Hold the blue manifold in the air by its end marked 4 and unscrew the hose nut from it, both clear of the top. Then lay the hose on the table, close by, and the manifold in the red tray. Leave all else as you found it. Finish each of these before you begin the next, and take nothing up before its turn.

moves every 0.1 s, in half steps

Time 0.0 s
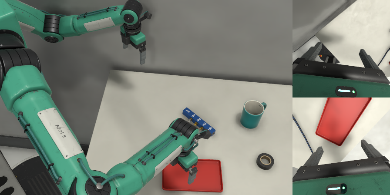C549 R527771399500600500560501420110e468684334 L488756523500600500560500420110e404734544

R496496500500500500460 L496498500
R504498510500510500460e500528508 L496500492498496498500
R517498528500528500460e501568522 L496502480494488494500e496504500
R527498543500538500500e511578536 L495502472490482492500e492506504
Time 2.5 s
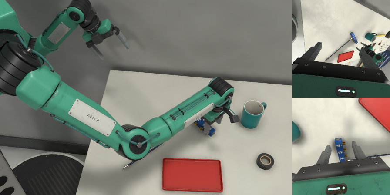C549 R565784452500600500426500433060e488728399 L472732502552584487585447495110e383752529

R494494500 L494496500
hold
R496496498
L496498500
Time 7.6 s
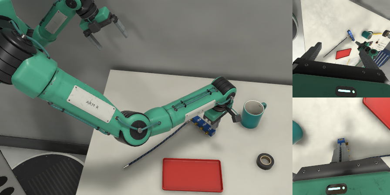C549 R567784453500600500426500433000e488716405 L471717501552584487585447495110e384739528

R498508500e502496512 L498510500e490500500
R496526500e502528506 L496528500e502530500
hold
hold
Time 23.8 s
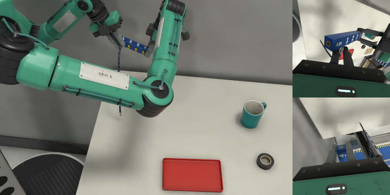C549 R502735506458591498488492401025e504695416 L478723501546587486588452492012e388738531

hold
L498498500500500490500
L500498500497498476500
L500500502495496454500
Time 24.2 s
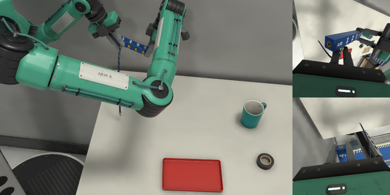C549 R502735506459591498488492401025e504695416 L478723501553583485583445493012e384740532

L500498502492494432500
L500498502490492422500
R492494500 L500496502490492422500
L502496502492494424500
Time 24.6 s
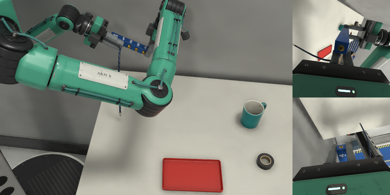C549 R502735506459591498487492401025e504694416 L478722501589543484544410502012e356750531

L504496500492494424500
L504496500492494426500
L500496500492494428500
L498496500490494426500
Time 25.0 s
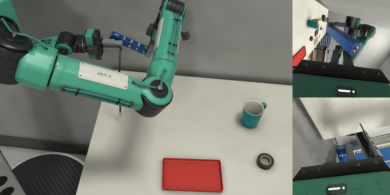C549 R502735506460591498487492401025e504694416 L479721501598488487489401510012e336753521

L498496500490494426500
L498496498490494426500e547500445
L500496498490494424500
L498496498492494426500
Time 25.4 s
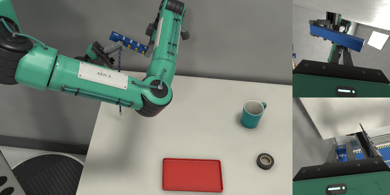C549 R502735506459591498488492401025e504695416 L478720501576435495436424515012e344753509

L496494498493496440500
L496496498495498464500
hold
L494496498
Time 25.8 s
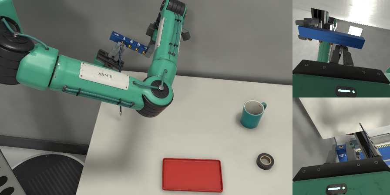C549 R502735505458591497488492401025e504695416 L478720501554416500417447516012e357751507

hold
hold
L500500500502502516511
L500500502505504536500
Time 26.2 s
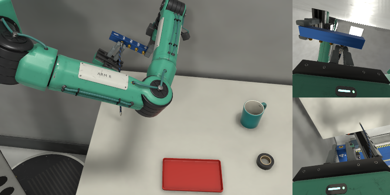C549 R502735505458591498488492401025e504695416 L478720501558419499420442515022e355751507

L496502504505504556500
L496502502508506570500
L496504500510506576500
L498504500510506576500
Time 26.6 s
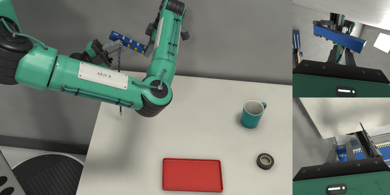C549 R501734506458591498488492401025e504695416 L479721501589455491457411513023e338753513

L498506500508506574500
L498504502508506574500e522496571
L496504500508506574500
L494504500508504574500e584488562
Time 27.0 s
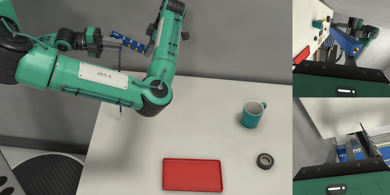C549 R502735506458591498488492401025e504695416 L479722501598510485511401507023e341752527

L494504500510506574500
L494504500510506576500
L492504498510506580500
L492502498508508582500
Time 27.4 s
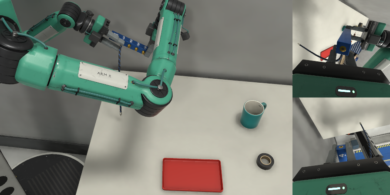C549 R502735506458591498488492401025e504695416 L478723501577562485562422498023e367747533

L490498498508508576500
L492496498507504558500e606446507
L492498500505502536477e564460518
Le528480513
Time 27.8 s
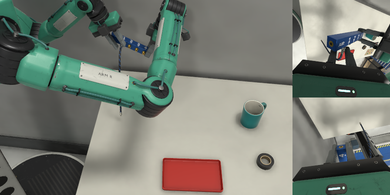C549 R502735506458591498488492401025e504695416 L477723501544589487589455491014e390736535

L492498502500500504500
hold
L498498500498500492500
L500500500495498476500
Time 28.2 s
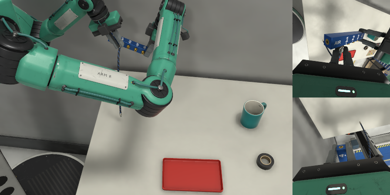C549 R502734506458591498487492401025e504695416 L477723501544589486589455491012e390736535

L502500500495496454500
L502500502492494432500
L502496502490492422500
L502496502490492420500
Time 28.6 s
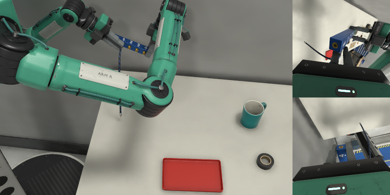C549 R502735506459591498487492401025e504695416 L478723501578560484561420498012e366747536

L504496502492494420500e363532479
L504498502492494422500
L504498502490494426500
L502498500490494426500
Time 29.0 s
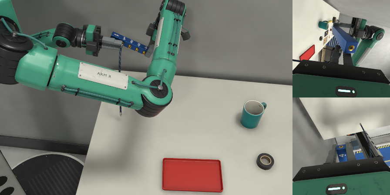C549 R502735506459591498487492401025e504695416 L478721501599506486507401508012e340752528

L502496500492494426500
L502498498492494428500
L502498498492494428500
L500496498490494426500
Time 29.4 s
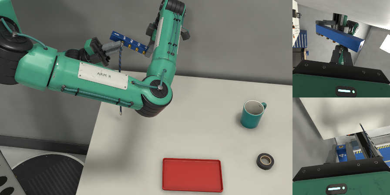C549 R502735505460591498488492401025e504695416 L478721501587451492452413513012e338753511

L498494498490494426500
L498494498493496440500
L496494498495498458500e574490506
L494494498497498476500
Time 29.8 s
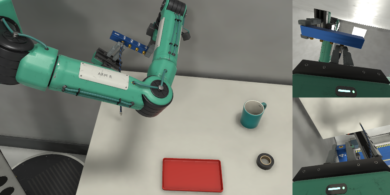C549 R502735505458591497488492401025e504695416 L478720501557418499419444516012e355751506

hold
hold
hold
L498500500502502516511
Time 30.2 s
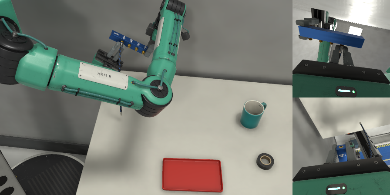C549 R502734505458591498489492401025e504695416 L478720501554416500417446515012e356751506

L500502502505504534500
L498502502507506554500
L498502502508506570500
L496504502508506576500
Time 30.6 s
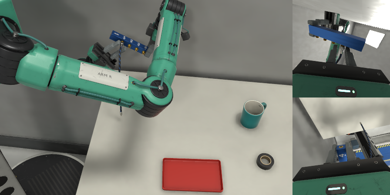C549 R502735506458591498488492401025e504695416 L479721501582443493444418515023e341753510

L496504500510506576500
L496504500510504576500
L498504502508504574500
L496504502508506574500
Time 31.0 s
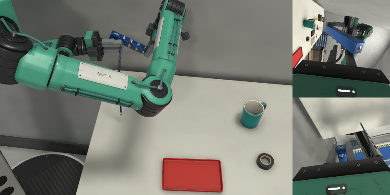C549 R502735506458591498488492401025e504695416 L479721501599496487497400509023e337753523

L494506500508506574500
L494506500508506574500
L494504500510506576500e633474535
L492502498510508580500
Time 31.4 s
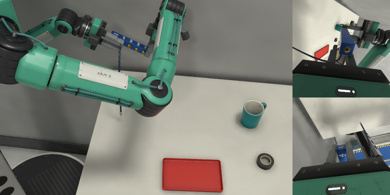C549 R502735506458591498488492401025e504695416 L478723501586549484550413501023e359749532

L492502498510508582500
L492500500508506574500
L492496500505504558500e604446505
L492496500505502536477e566460516
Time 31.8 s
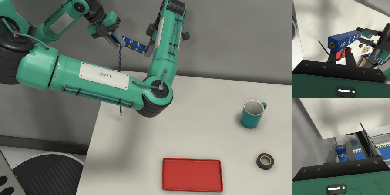C549 R502735506458591498488492401025e504695416 L477723501548587486587451492023e387738533

L492498502502500516500e528480513
hold
hold
L498500498500500490500
